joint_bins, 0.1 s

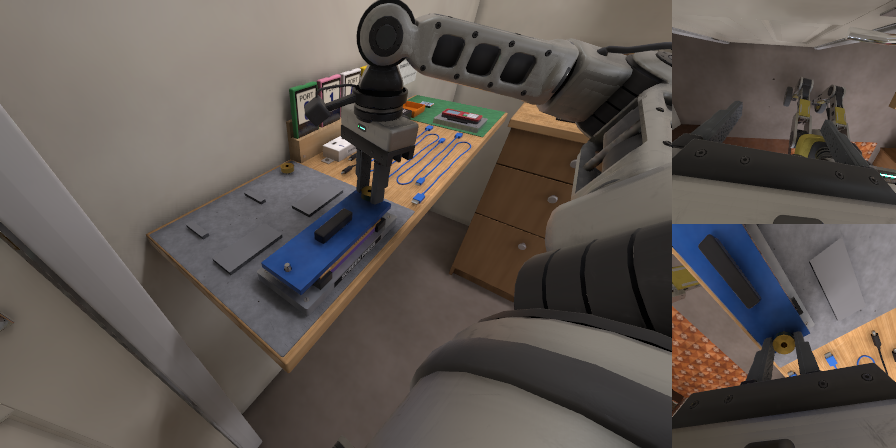R joints 124 80 -107 120 103 -101 -39, 340 -342 60, 0 0 -100, 98 -19 0, 28. L joints 10 118 36 122 141 -108 48, 230 290 221, 0 0 -100, 0 -100 0, 110. Torso joints 304. Base. Head -42 41. Camera 103 -56 304, 56 -50 -65, -67 -75 0

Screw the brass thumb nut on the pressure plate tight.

127 128 129 128 128 128 173 38 128 128 128 128 128 128 128 255 128 128 128 128 128 128
